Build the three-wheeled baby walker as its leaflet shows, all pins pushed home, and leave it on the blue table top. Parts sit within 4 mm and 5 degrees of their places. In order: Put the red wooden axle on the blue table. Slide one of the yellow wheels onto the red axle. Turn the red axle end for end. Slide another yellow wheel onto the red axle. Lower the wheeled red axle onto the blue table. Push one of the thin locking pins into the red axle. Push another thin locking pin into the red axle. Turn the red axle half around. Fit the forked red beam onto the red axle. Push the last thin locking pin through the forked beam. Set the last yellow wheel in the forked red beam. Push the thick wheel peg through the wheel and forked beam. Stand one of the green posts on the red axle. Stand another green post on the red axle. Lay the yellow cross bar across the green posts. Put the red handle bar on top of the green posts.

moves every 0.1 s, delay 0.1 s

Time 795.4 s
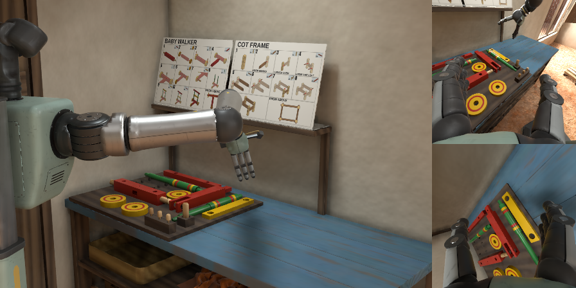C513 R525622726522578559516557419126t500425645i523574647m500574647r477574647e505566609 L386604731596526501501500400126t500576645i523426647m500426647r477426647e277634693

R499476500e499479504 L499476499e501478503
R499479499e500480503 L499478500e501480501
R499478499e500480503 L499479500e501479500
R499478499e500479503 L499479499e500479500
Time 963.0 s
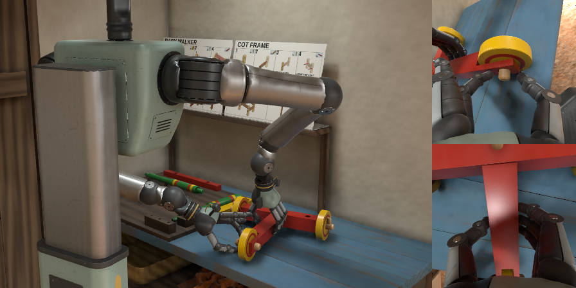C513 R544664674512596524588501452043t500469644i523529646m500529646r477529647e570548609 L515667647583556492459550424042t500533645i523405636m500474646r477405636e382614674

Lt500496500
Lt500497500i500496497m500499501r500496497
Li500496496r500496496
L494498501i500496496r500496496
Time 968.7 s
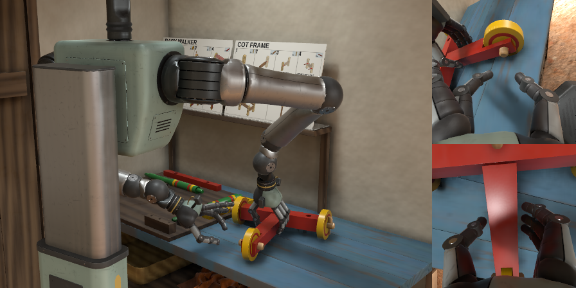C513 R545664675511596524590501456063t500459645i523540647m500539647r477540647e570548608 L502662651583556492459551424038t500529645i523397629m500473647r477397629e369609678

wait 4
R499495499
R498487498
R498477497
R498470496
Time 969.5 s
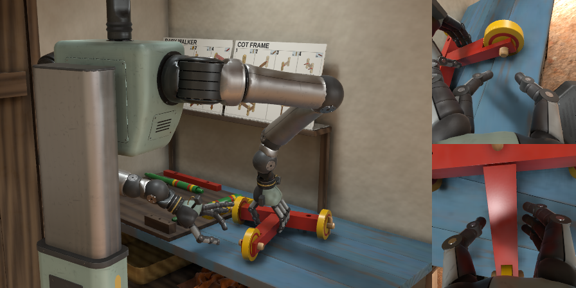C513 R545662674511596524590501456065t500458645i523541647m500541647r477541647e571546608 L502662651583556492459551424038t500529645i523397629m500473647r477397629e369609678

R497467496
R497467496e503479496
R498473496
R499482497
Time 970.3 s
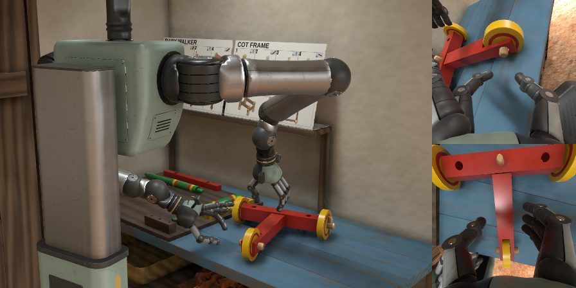C513 R544643672511596524590501456065t500458645i523541647m500541647r477541647e573535603 L502662651583556492459551424038t500529645i523397629m500473647r477397629e369609678

hold
L499492500
L499482500e500496509
L498470500
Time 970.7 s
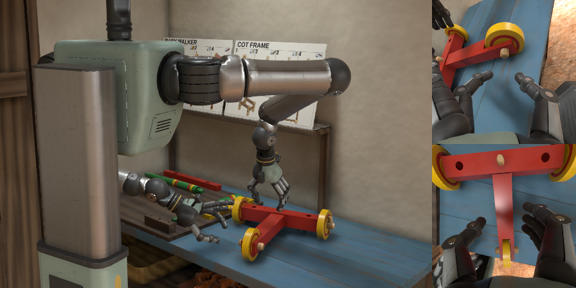C513 R544643672511596524590501456065t500458645i523541647m500541647r477541647e573535603 L502660651583555492459551424038t500529645i523397629m500473647r477397629e369609679

L499462499
L499468499
L499479500
L500489500
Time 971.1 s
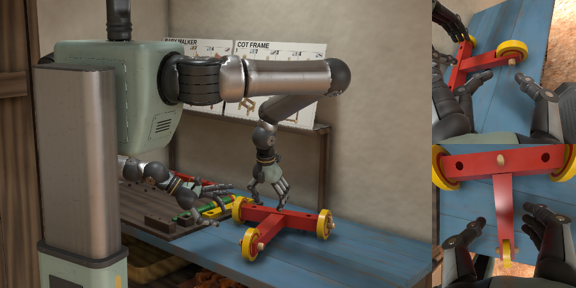C513 R544643672511596524590501456065t500458645i523541647m500541647r477541647e573535603 L501647651583556492459551424038t500529645i523397629m500473647r477397629e368607682

L500496499
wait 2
Lt500502501i500501502m500498501r500501502
Lt500513504i500508507m500487503r500508507
Lt500526504i500518513m500470503r500518513
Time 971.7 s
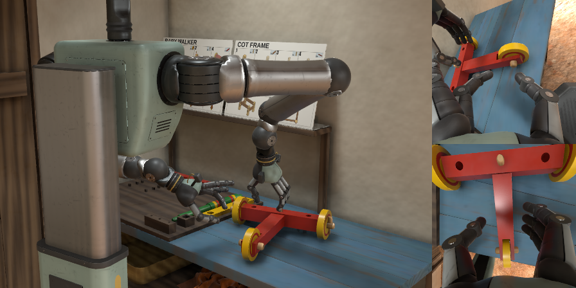C513 R544643672511596524590501456065t500458645i523541647m500541647r477541647e573535603 L502645651583556492459551424039t500529645i523397629m500472647r477397629e368606683

Lt500539500i500525515m500464500r500521514
Lt500534497i500519510m500467496r500515509
Lm500479496
Lt500512497i500504501r500500499
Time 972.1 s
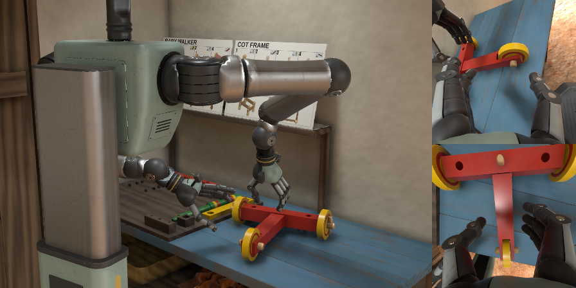C513 R544643672511596524590501456065t500458645i523541647m500541647r477541647e573535603 L502645651583556492459551424108t500562648i523422645m500437649r477421646e368606683

Lt500508498r500497498
Li500501500r500496497
Lt500503499r500495497
Lr500495497 B500501497
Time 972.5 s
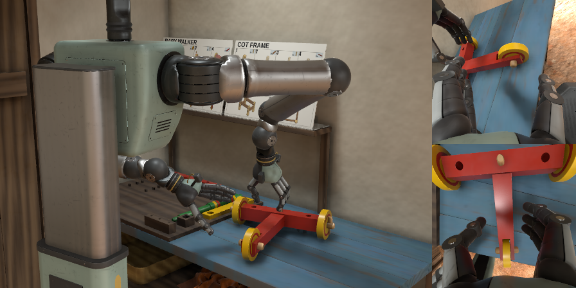C513 R544643672511596524590501456065t500458645i523541647m500541647r477541647e573535603 L502645651583556492459551424126t500575645i523426647m500426647r477426649e368606683

Lr500495497 B500503488
Lr500495497 B499505475
Lr500495497 B499508462
Lr500495497 B499511451
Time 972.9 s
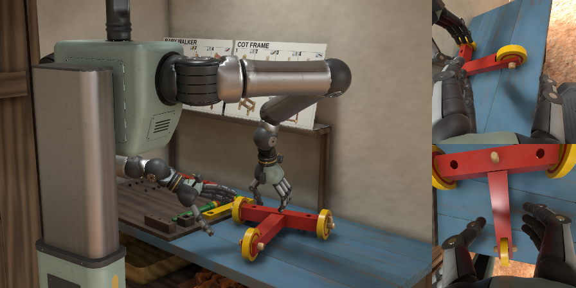C513 R546643668512596524588501452065t500458645i523541647m500541647r477541647e572535598 L503645649582556489456551426126t500576645i523426646m500426647r477427649e370606686

Lr500495497 B499513442
L498499500r500495497 B498514434
Lr500495497 B498515428
Lr500495497 B499516426
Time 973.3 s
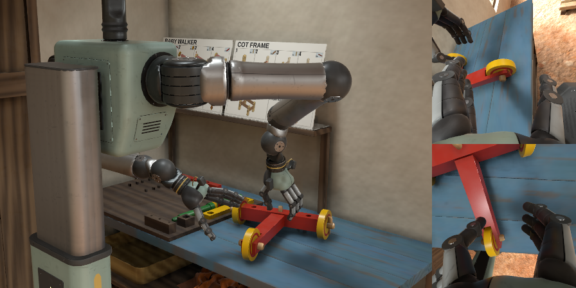C513 R552643650516596521578501438065t500458645i523541647m500541647r477541647e566535576 L506645638579556475444551435126t500576645i523426646m500426647r477427649e383606698

Lr500495497 B499516426
Lr500495497 B499516428
Lr500495497 B499515431
Lr500495497 B499513439
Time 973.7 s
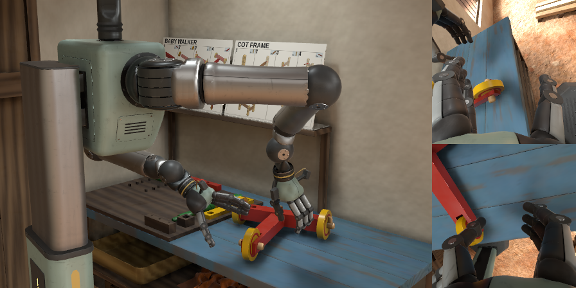C513 R556643625521596517562501422065t500458645i523541647m500541647r477541647e553535550 L509645624571556458430551449126t500576645i523426646m500426647r477427649e401606709

Lr500495497 B499511447
Lr500495497 B499509459
Lr500495497 B499507470
Lr500495497 B499504484
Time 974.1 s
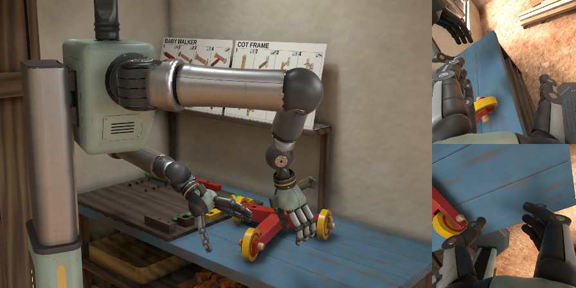C513 R555643606523596514549501413065t500458645i523541647m500541647r477541647e540535533 L508645613564556446423551461126t500576645i523426646m500426647r477427649e416606715

Lr500495497
Lr500495497
Lr500495497
Lr500495497
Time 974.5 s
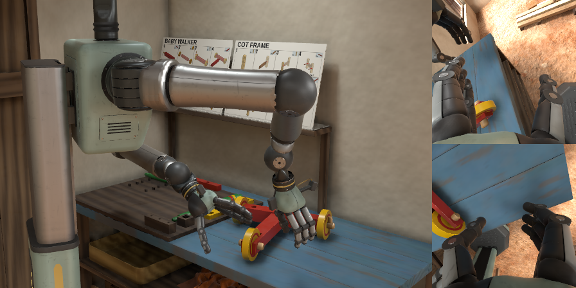C513 R554643603524596513546501411065t500458645i523541647m500541647r477541647e537535530 L508645612562556445422551463126t500576645i523426646m500426647r477428649e419606716

Lr500495497
Lr500495497
Lr500495497
Lr500495497
Lr500495497
Lr500495497
R503493500501500498500 L499499503t500497500i500503500m500504500r500501497
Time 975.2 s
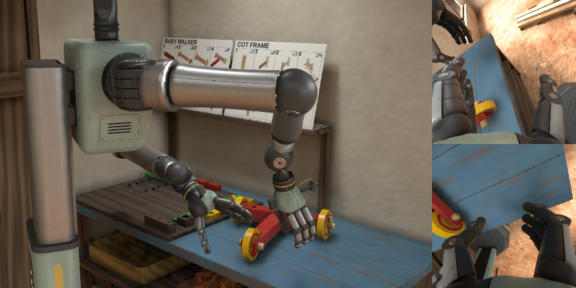C513 R555643603524596513546501411065t500458645i523541647m500541647r477541647e537535530 L508645612562556445422551463126t500576645i523426646m500426647r477428649e419606716

R511482499502500493500 L499498510501499502500t500493500i500507500m500507500r500505497
R518471497503501490500 L499496522502497504500t500490500i500510500m500509500r500508498
R523464496503501489500 L498494536504495507500t500490500i500510500m500510500r500506498
R525461497503501489500 L498492545505495509500t500491500i500510500m500510500r500507499
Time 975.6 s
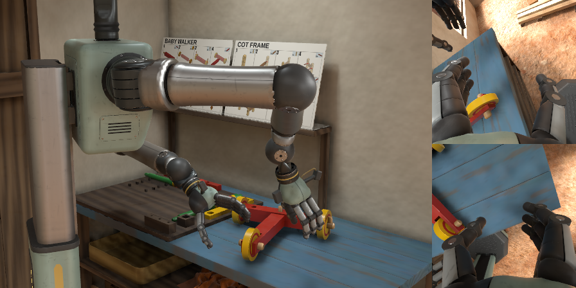C513 R561634602534593516546499411065t500458645i523541647m500541647r477541647e536532526 L508644619561560448421548462115t500568646i523435647m500434647r477435647e418604719

R526460498503501489500 L499491551505494510500t500492499i500510499m500510499r500509499
R526461498503501490500 L498493553505494510500t500494500i500511500m500510500r500510500e506470529
R526461497503501490500 L496494552505494510500t500494500i500511500m500510500r500511500e505468528
R524462497503501489500 L495495552505494509500t500493500i500511500m500511500r500511500e502469524
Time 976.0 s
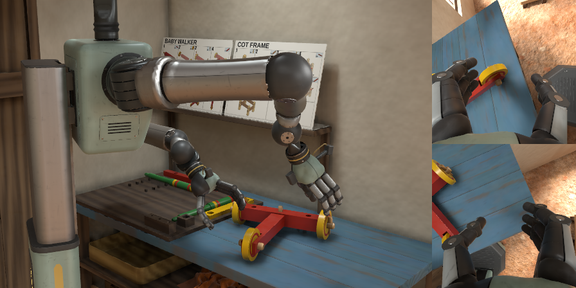C513 R573617601548586519544495410065t500458645i523541647m500541647r477541647e533526519 L508641641556571458419540458094t500559645i523448646m500447647r477446647e419593731

R521466497503501488500 L493496553505494509500t500492499i500512500m500511500r500511500
R515476497502500491500 L492498553505495508500t500491499i500512500m500511500r500511500
R507488498501500495500 L491498552505495507500t500491500i500512500m500511500r500512500
L490499553505495507500t500491500i500505500m500505500r500511500
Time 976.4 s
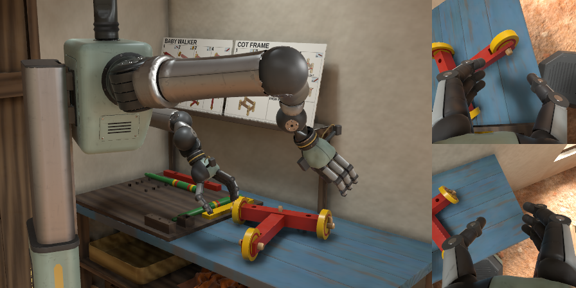C513 R582604600560577522543492410065t500458645i523541647m500541647r477541647e529523514 L505639665550581469418533453073t500551645i523462647m500460647r477459647e417580741

L489500552504495507500t500490500i500505500m500505500r500505500
L489500553504495507500t500490500m500504500r500504500
L489500552505495506500t500490500r500502500
L489500552505495506500t500498500i500502500r500503500
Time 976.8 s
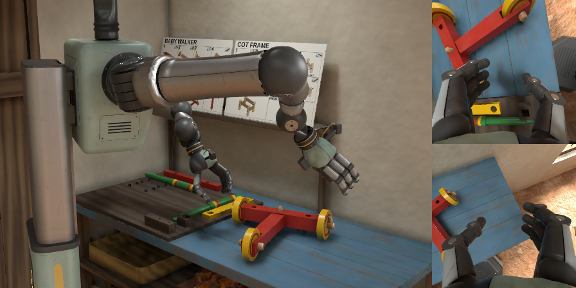C513 R582604600561577522542492410065t500458645i523541647m500541647r477541647e529523514 L501639688544587478419528449056t500540645i523467647m500466647r477467647e410569747

L489500552504494506500t500491498i500506499m500507499r500506499
L488500552504494506500t500498500i500499500m500501500r500500499
R499499500 L488501551504495506500t500497500i500501500m500501500r500500499
L488502551504496505500i500497500m500498500r500497500
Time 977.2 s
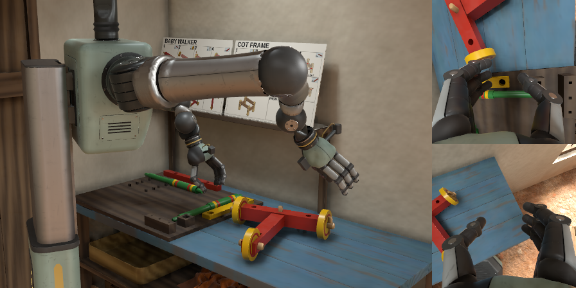C513 R582604600561577522542492410065t500458645i523541647m500541647r477541647e529523514 L496640711538592487421524444047t500534645i523470646m500470647r477470646e403559750

L487502551504496505500
L485503550504496505500
L485503550505496504500m500499500
L484504550504496504500
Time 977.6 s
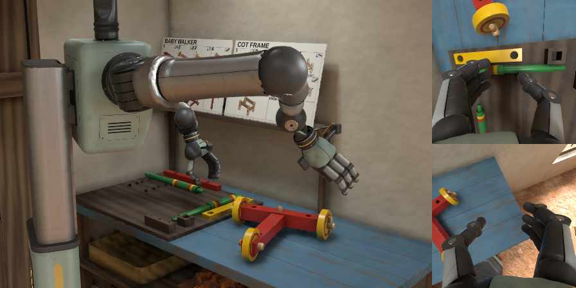C513 R582604600561577522542492410065t500458645i523541647m500541647r477541647e529523514 L490641734531595494423522440048t500534645i523468646m500469647r477468646e399553751

L483504550504496504500
L483505550504496503500
L484505550504496503500
L484505549504496503500
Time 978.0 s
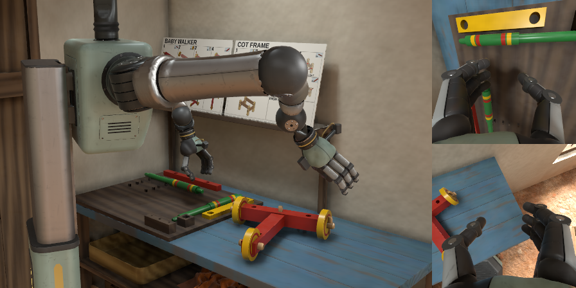C513 R582604600561577522542492410065t500458645i523541647m500541647r477541647e529523514 L484643757526596501425521437048t500534645i523468646m500468647r477468646e395550751

L484504550504496503500e504499501
L482505550504496504500e506500501
L481506548503497503500
L479508546503497503500
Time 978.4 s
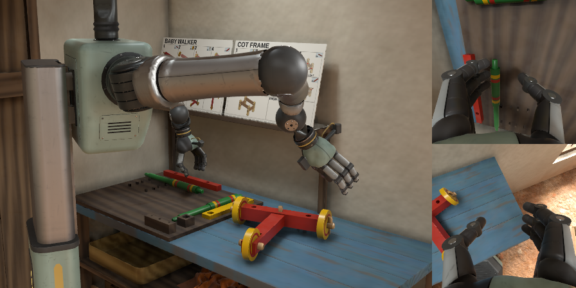C513 R582604600561577522542492410065t500458645i523541647m500541647r477541647e529523514 L477646780521597507428521434048t500534645i523468646m500468647r477468646e396549752

L477510546503497503500
L476511544503498502500
L474513542503498502500
L475516537503498502500
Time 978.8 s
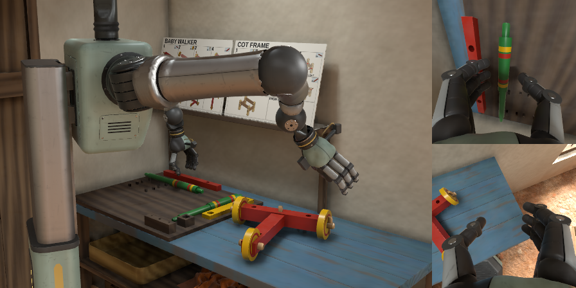C513 R582604600561577522542492410065t500458645i523541647m500541647r477541647e529523514 L467651800517598511430520432048t500534645i523468646m500468647r477468646e399552751

L482519528
L489520518502499500500
L497518508
L500512501
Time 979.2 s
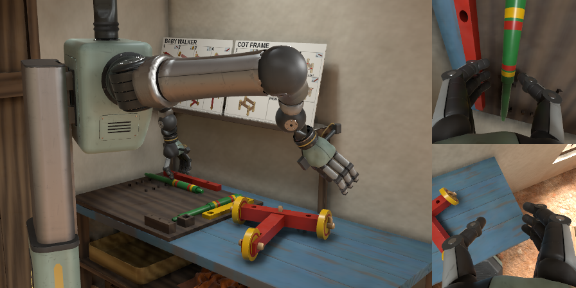C513 R582604600561577522542492410065t500458645i523541647m500541647r477541647e529523514 L460660812516598514431521431048t500534645i523468646m500468647r477468646e404557751

L500505499
hold
hold
hold
hold
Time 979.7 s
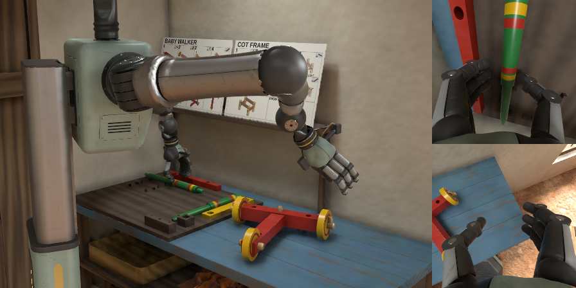C513 R582604600561577522542492410065t500458645i523541647m500541647r477541647e529523514 L460663812516598514431521431048t500534645i523468646m500468647r477468646e406559750

R500500498 L499498498
L500498497
hold
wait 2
L495502497500499501500
